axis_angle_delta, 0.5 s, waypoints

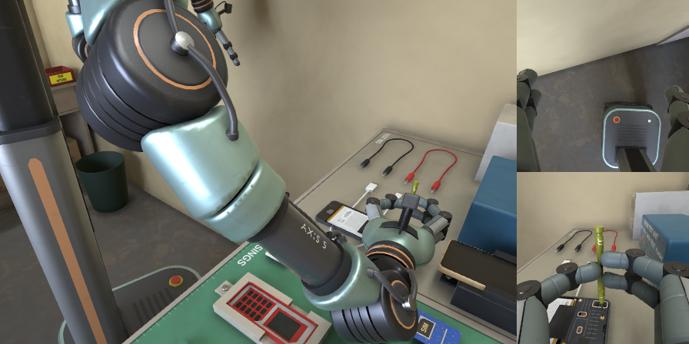R 372 -503 79, 90 43 -2, 44 -90 2, 0, tips 0 -10 130, 12 6 131, -12 6 131. L 440 242 161, 37 0 -93, 0 -100 0, 126, tips 0 75 145, 12 -74 147, -12 -74 147. Base. Camera -75 -741 398, 47 72 -51, 84 -55 0

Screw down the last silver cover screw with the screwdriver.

right position: -0.3 -0.1 -0.2; rotation: 0.00 -0.02 -1.00 25.1; thumb: 0.0 1.7 -1.2; index: 0.0 -1.7 -1.3; middle: 0.0 -1.8 -1.6
left position: 0.0 0.0 0.0
base: 0.0 0.0 0.0
